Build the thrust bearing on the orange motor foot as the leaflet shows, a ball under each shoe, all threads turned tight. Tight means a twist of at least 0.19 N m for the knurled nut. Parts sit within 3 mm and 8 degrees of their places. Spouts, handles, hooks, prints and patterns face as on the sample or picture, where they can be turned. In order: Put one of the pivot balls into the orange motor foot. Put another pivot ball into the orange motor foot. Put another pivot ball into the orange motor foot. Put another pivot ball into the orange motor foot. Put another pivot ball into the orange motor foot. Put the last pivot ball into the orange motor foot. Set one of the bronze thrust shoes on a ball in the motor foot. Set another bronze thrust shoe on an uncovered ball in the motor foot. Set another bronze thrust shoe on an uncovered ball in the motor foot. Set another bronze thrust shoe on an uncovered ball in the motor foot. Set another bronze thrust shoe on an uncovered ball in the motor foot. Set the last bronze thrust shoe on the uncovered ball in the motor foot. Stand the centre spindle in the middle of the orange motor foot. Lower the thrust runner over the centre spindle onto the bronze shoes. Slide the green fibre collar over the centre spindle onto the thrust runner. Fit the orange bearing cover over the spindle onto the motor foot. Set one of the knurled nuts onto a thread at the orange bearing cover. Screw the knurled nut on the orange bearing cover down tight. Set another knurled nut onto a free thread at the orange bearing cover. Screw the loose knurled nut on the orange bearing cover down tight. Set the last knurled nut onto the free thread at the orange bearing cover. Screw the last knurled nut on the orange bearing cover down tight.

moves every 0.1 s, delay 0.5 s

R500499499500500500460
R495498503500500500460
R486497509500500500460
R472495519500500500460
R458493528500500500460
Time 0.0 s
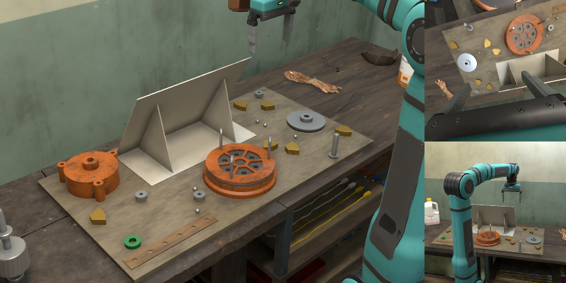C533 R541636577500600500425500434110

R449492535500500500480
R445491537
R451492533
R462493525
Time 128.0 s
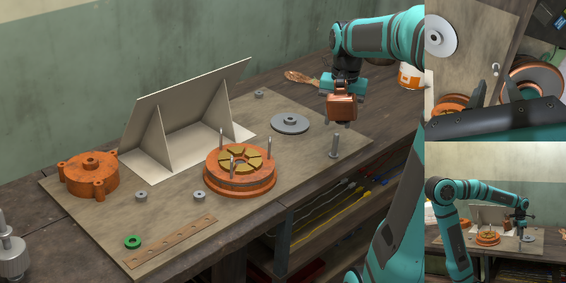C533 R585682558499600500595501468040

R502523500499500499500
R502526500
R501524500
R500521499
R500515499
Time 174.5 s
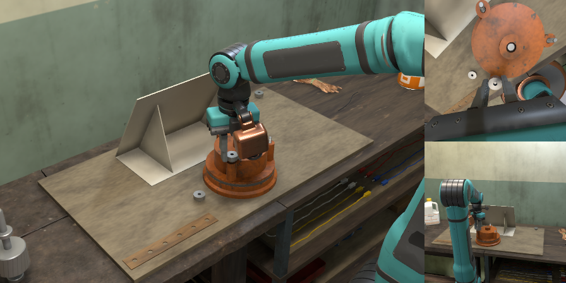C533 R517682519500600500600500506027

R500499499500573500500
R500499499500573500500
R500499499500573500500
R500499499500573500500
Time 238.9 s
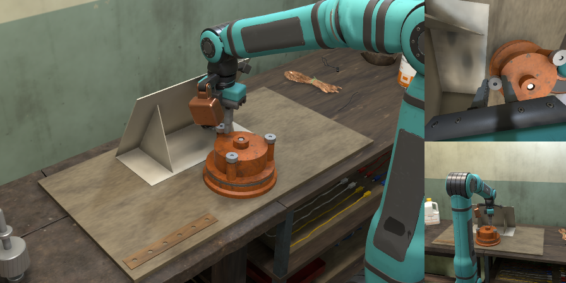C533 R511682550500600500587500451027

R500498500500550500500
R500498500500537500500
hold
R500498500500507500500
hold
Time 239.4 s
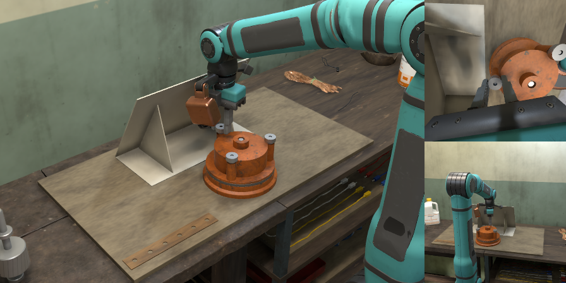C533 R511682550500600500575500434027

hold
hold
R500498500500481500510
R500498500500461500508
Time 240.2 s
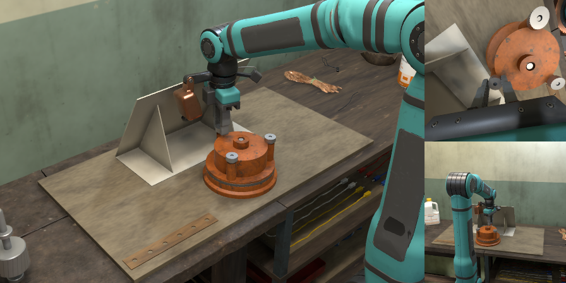C533 R511682550500600500545500411027

R501499500500459500500
hold
hold
hold
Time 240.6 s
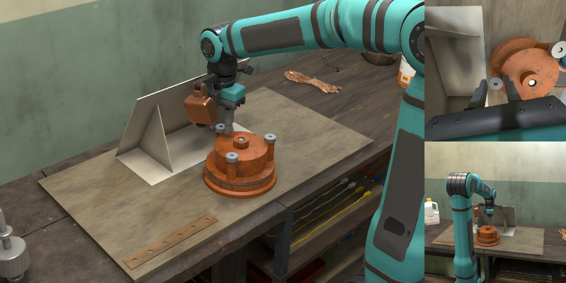C533 R511681550500600500590500456035

hold
R500499499500519500484
R500499499500538500500
R500499499500554500500
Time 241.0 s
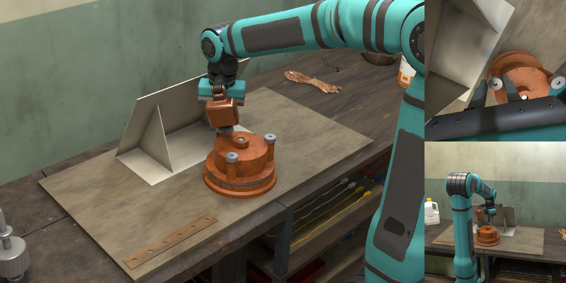C533 R511682550500600500600500490035

R500499499500559500500
R500499499500560500500
R500499499500557500500
R500499499500542500500
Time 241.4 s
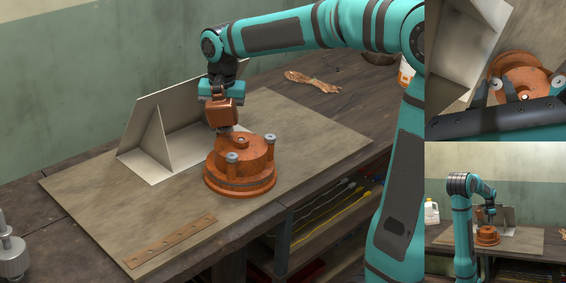C533 R511682550500600500597500475027

hold
hold
hold
hold
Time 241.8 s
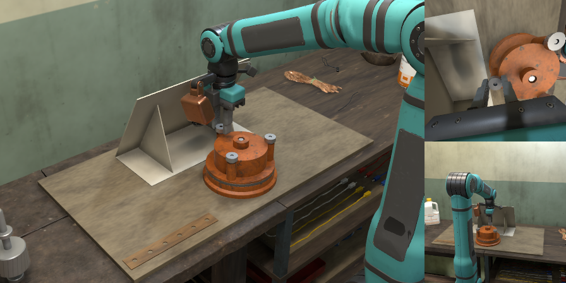C533 R511682550500600500560500420027

R500499499500481500510
R500499499500462500508
R500499500500446500500
R500499500500441500500
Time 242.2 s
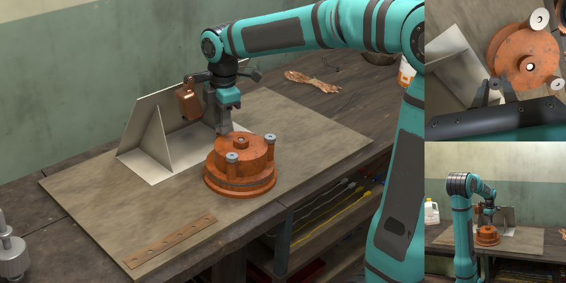C533 R511682550500600500543500410027

R500499500500440500500
R500499499500443500500
R501499499500459500500
hold
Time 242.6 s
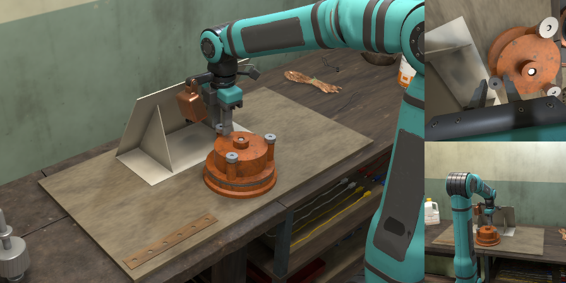C533 R511682550500600500569500428035

hold
hold
hold
R500499500500519500484
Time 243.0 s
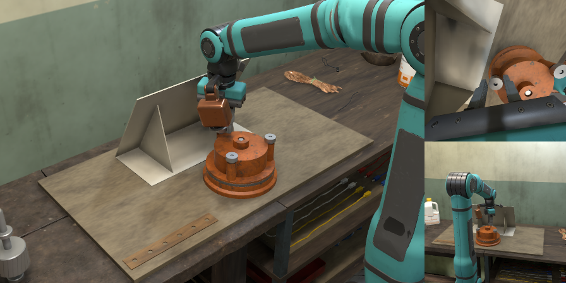C533 R511682550500600500599500484035

R500499499500538500500
R500499499500554500500
R500499499500559500500
R500499499500560500500
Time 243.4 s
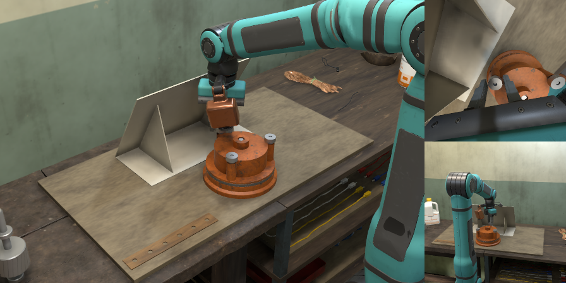C533 R511682550500600500600500490035

R500499499500557500500
R500499499500541500490
hold
hold
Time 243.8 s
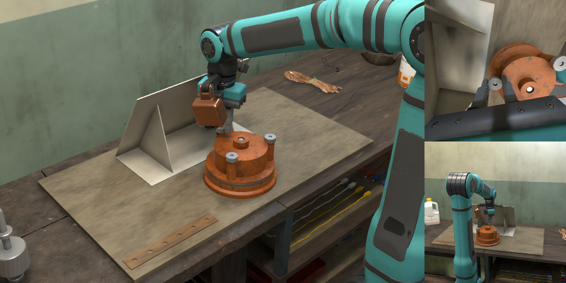C533 R511682550500600500583500444027

hold
R500499500500500500500
hold
hold
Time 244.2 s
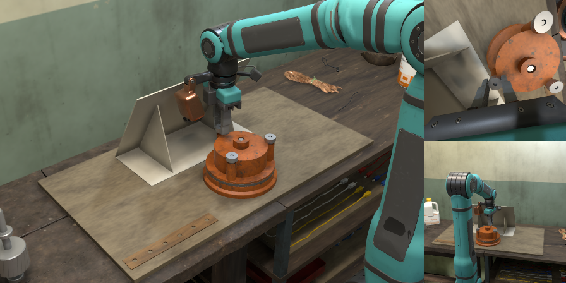C533 R511682550500600500544500410027

hold
R500499500500481500510
R500499500500461500509
R500499499500445500500
R500499499500440500500
R501499499500440500500
R501499500500443500500
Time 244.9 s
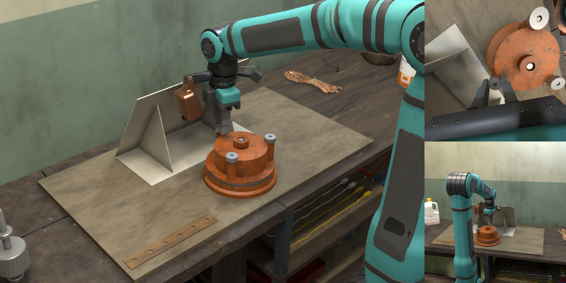C533 R511682550500600500543500410027

R501499500500459500500
hold
hold
hold
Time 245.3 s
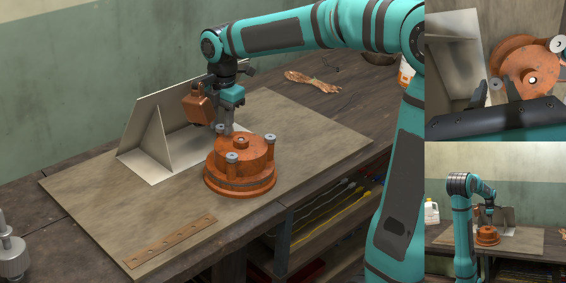C533 R511682550500600500586500448036

hold
R500499499500519500483
R500499499500538500500
R500499499500554500500
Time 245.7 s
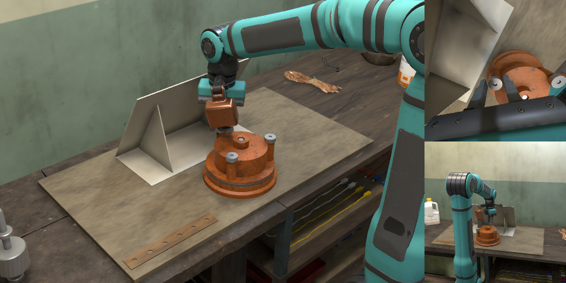C533 R511682550500600500600500490036

R500499499500559500500
R500499499500560500500
R500499499500557500500
R500499499500541500500
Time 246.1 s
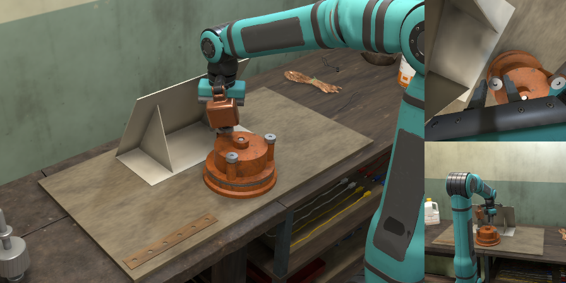C533 R511682550500600500598500482027

R500499499500523500500
hold
hold
hold
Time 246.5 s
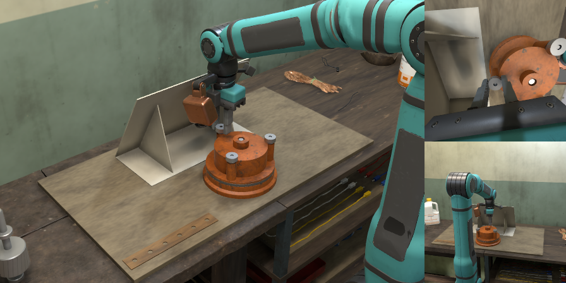C533 R511682550500600500566500425027

hold
R500499499500480500510
R500499500500461500509
R500499500500445500500
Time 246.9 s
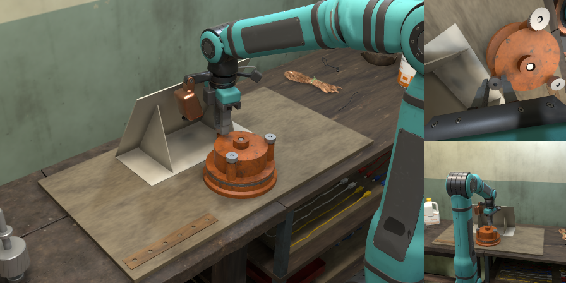C533 R511682550500600500542500409027

R500499500500440500500
R500499499500440500500
R500499499500443500500
R501499499500459500500
hold
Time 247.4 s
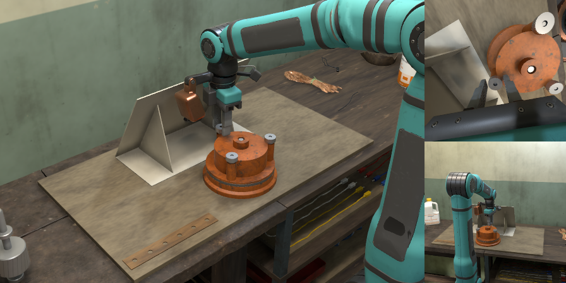C533 R511682550500600500563500422036

hold
hold
R500498500500500500500
hold
